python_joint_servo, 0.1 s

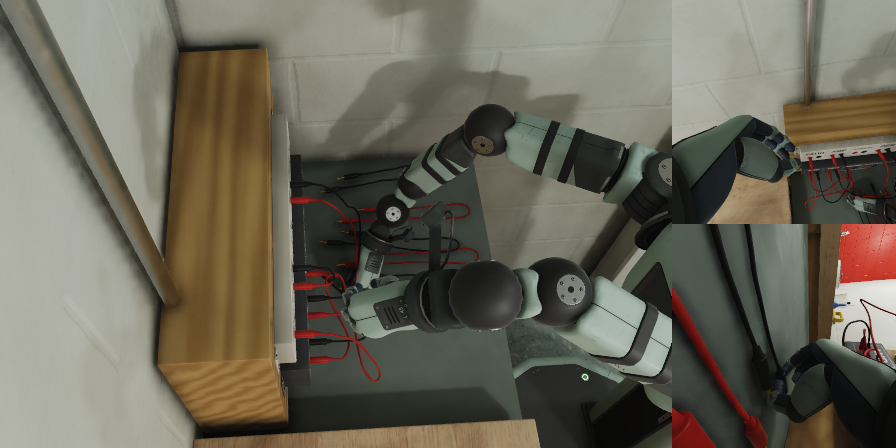R joints 96 30 7 73 -42 -11 -117, 583 -240 1, 57 3 -82, 3 100 6, 2, tips 14 28 90, 15 48 91, 5 36 58, -8 34 52. L joints 154 -1 34 49 31 -62 29, 585 26 587, 4 -61 -79, -92 -33 20, 9, tips 13 -29 105, 18 -50 105, 3 -50 105, -10 -51 102. Torso joints 752. Base. Camera 639 380 1363, -2 -50 -87, -100 6 -1
right.servo_j([1.670, 0.524, 0.126, 1.270, -0.734, -0.184, -2.041])
right.gripper.move(0.002)
right.move_thumb(0.014, 0.028, 0.090)
right.move_index(0.015, 0.048, 0.091)
right.move_middle(0.005, 0.036, 0.058)
right.move_ring(-0.008, 0.034, 0.052)
left.servo_j([2.681, -0.017, 0.587, 0.857, 0.533, -1.088, 0.501])
left.gripper.move(0.009)
left.move_thumb(0.013, -0.029, 0.105)
left.move_index(0.018, -0.050, 0.105)
left.move_middle(0.003, -0.050, 0.105)
left.move_ring(-0.010, -0.051, 0.102)
torso.move(0.752)
base.move(0.000, 0.000, 0.000)

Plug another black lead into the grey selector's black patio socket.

right.servo_j([1.776, 0.533, 0.072, 1.419, -0.719, -0.140, -2.065])
right.gripper.move(0.000)
right.move_thumb(0.016, 0.039, 0.085)
right.move_index(0.018, 0.037, 0.085)
right.move_middle(0.005, 0.036, 0.055)
right.move_ring(-0.008, 0.034, 0.050)
left.servo_j([2.685, -0.014, 0.588, 0.862, 0.534, -1.086, 0.501])
left.move_thumb(0.013, -0.028, 0.105)
left.move_index(0.018, -0.051, 0.106)
left.move_middle(0.004, -0.050, 0.105)
